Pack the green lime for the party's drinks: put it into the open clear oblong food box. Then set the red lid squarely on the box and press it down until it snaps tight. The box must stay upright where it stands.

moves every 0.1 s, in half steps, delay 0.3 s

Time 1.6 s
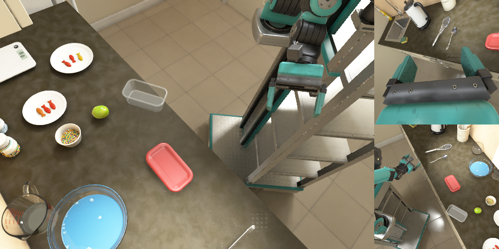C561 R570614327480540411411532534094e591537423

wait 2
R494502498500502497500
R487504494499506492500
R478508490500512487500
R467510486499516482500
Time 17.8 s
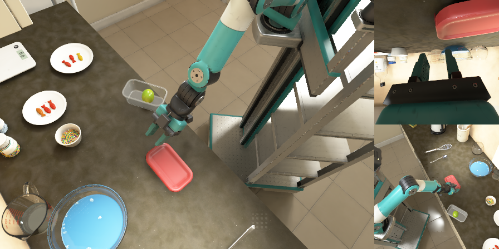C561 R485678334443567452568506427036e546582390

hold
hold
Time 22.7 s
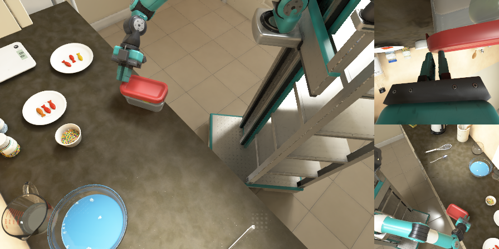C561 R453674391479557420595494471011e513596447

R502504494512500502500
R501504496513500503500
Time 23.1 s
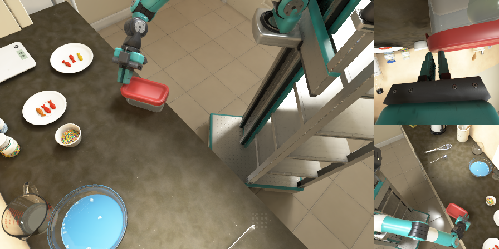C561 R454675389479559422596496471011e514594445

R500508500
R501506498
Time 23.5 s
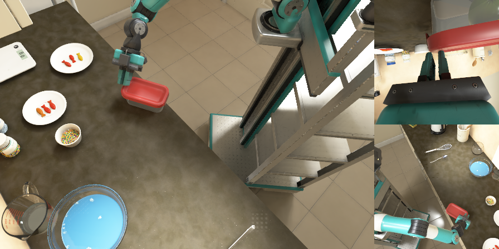C561 R454676388478565427596500471011e514592443

hold
hold
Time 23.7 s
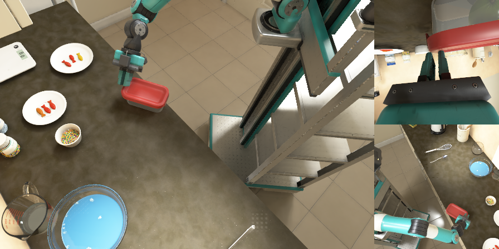C561 R454676388478565427596500471011e514592443

R500498500500500500515
hold
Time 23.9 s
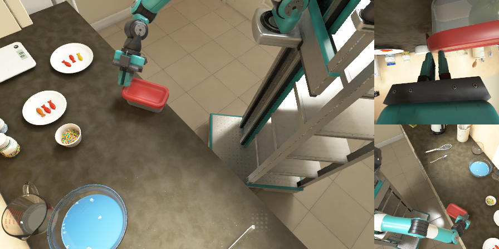C561 R454676388478565427596500471011e514592443

hold
hold
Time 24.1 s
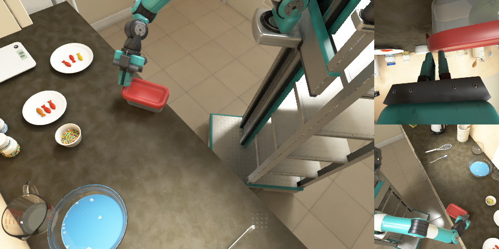C561 R454676388478565427596500471011e514592443

R501500498
R504492498
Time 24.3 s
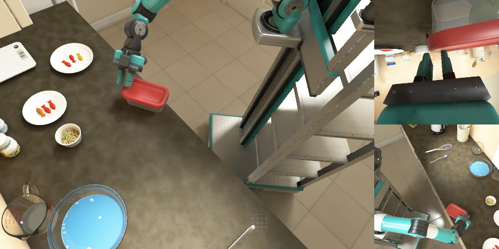C561 R454676388478565427596500471026e514592443

R511486496
R538486487
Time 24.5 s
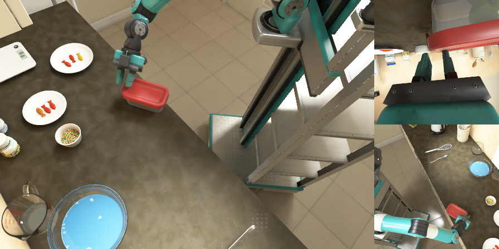C561 R454676388478565427596500471026e514592443

R566490479
R580496477
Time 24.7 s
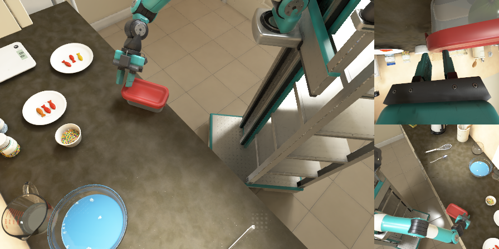C561 R454675388478565427596500471026e515590442

R573506479
R548514485
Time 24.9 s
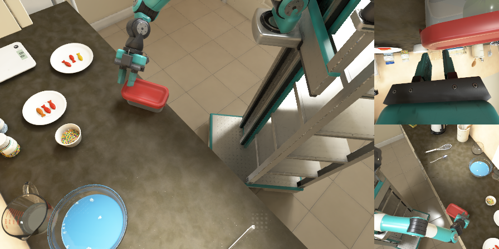C561 R460674386478565427596500471026e517585440

R521518493
R504518498
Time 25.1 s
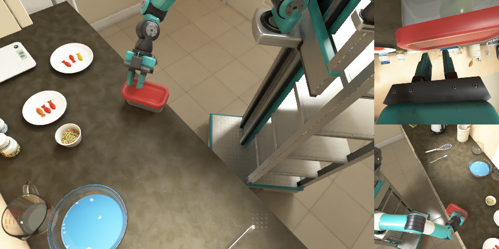C561 R468674384478565427596500471026e519581438

R501516498
hold
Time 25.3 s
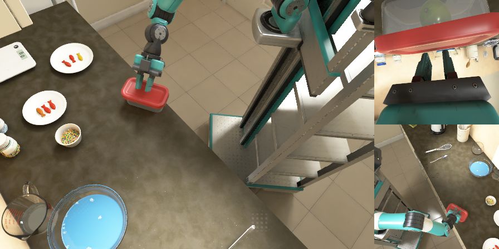C561 R472676382478565427596500471026e519581438

R499508502
R497494503
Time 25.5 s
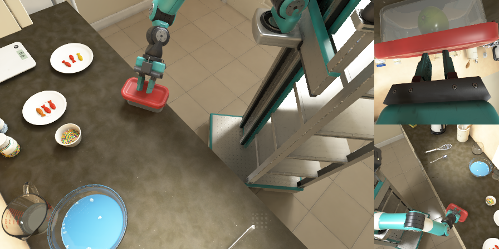C561 R473677382478565427596500471026e519582437

R492482504
R463478511
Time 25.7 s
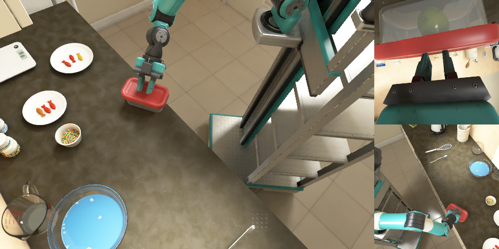C561 R473677382478564427596500471026e519582437

R432486520
R420498526
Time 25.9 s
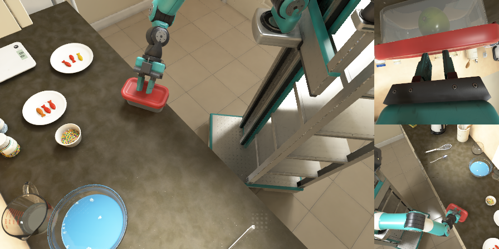C561 R472676382478565427596500471026e519581438

R426504522
R452512515
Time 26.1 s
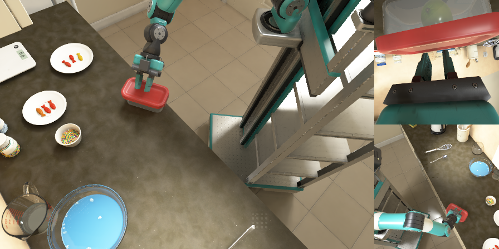C561 R467674384478565427596500471026e518583440

R479514507
R494508501
